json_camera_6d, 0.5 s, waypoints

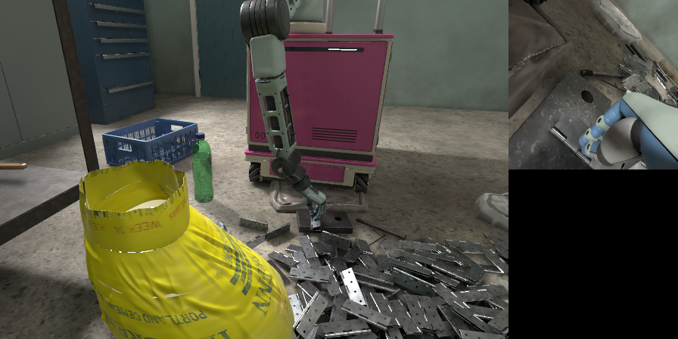R 205 155 1083, -2 93 37, 99 8 -13, 0, tips 11 38 103, 18 41 105, 3 42 105, -10 42 102, -23 44 92. Camera 599, 0 -93 -38
{"arm": {"position": [0.205, 0.155, 1.083], "rotation": [0.151, -0.365, 0.919, 0.988, 0.076, -0.132], "gripper": 0.000, "thumb": [0.011, 0.038, 0.103], "index": [0.018, 0.041, 0.105], "middle": [0.003, 0.042, 0.105], "ring": [-0.010, 0.042, 0.102], "little": [-0.023, 0.044, 0.092]}}

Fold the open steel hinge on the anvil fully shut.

{"arm": {"position": [0.204, 0.162, 1.087], "rotation": [0.152, -0.366, 0.918, 0.988, 0.074, -0.134], "gripper": 0.000, "thumb": [0.015, 0.060, 0.091], "index": [0.017, 0.029, 0.100], "middle": [0.003, 0.037, 0.102], "ring": [-0.010, 0.042, 0.102], "little": [-0.023, 0.046, 0.092]}}
